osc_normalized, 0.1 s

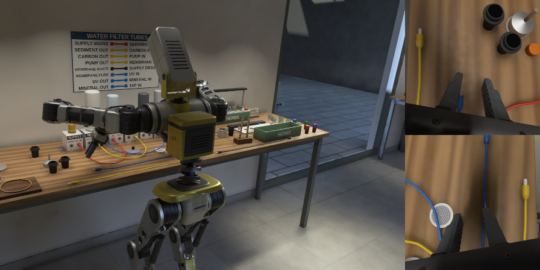R 362 -156 89, 12 -48 -87, -97 -24 0, 32. L 366 274 88, 13 48 -87, 97 -24 1, 32. Base. Camera -1175 801 727, 75 -58 -31, -59 -80 7

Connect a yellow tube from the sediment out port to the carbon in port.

[-0.093, -0.013, 0.003, -0.003, 0.004, -0.115, 0.42, -0.091, 0.050, 0.000, -0.003, -0.004, 0.116, 0.42, 0.000, 0.000, 0.000]
